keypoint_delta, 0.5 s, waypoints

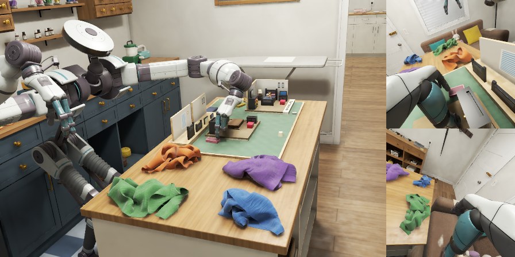R -455 370 1138, 1 100 0, 68 -1 -73, 119, tips 21 -14 152, 30 130 154, 6 130 155. L 86 617 1646, -20 98 7, 38 1 92, 47, tips 21 -12 153, 21 -104 155, 9 -54 93. Base. Camera 670, -2 34 94, 100 7 0

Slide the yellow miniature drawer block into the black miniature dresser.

R500500499500500501502501503t500500500 L515476538490500502505500487t500503500i500497500m500500500 B500500500
